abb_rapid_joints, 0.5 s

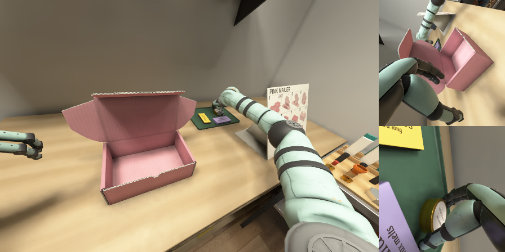R joints 81 77 -63 53 79 -55 7, 691 -610 22, 3 -55 -83, 100 6 0, 70, tips 13 -2 106, 17 80 106, 4 82 105. L joints 84 77 -35 119 131 -73 -5, 483 120 168, 28 -17 -95, -5 98 -19, 61, tips 12 -3 104, 18 -76 105, 3 -76 105. Torso joints 124. Base. Head -32 22. Camera 230 -50 390, 64 -49 -60, -51 -85 16
T_ROB_R: MoveAbsJ [81.3,77.1,-63.0,53.4,79.4,-54.8,6.7], vmax, fine, tool0;
T_ROB_R: g_MoveTo 70.3;
T_ROB_R: Set_thumb [12.7,-1.8,105.6];
T_ROB_R: Set_index [17.5,80.1,105.7];
T_ROB_R: Set_middle [3.5,82.0,105.5];
T_ROB_L: MoveAbsJ [83.9,76.9,-34.7,119.2,130.9,-72.7,-5.5], vmax, fine, tool0;
T_ROB_L: g_MoveTo 61.0;
T_ROB_L: Set_thumb [12.3,-2.7,104.5];
T_ROB_L: Set_index [17.7,-76.5,105.0];
T_ROB_L: Set_middle [3.2,-76.3,105.3];
Set_torso [124.0];
Set_base [0.0,0.0,0.0];
Set_head [-32.1,22.4];

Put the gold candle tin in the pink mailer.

T_ROB_R: MoveAbsJ [81.2,77.1,-63.0,53.5,79.4,-54.7,6.8], vmax, fine, tool0;
T_ROB_R: g_MoveTo 63.4;
T_ROB_R: Set_thumb [12.8,-1.5,104.7];
T_ROB_R: Set_index [17.9,75.6,105.9];
T_ROB_R: Set_middle [3.6,74.1,105.5];
T_ROB_L: g_MoveTo 61.5;
T_ROB_L: Set_thumb [12.4,-2.4,104.5];
T_ROB_L: Set_index [17.7,-76.7,105.0];
T_ROB_L: Set_middle [3.3,-76.5,105.4];
Set_base [-0.1,-0.1,0.0];
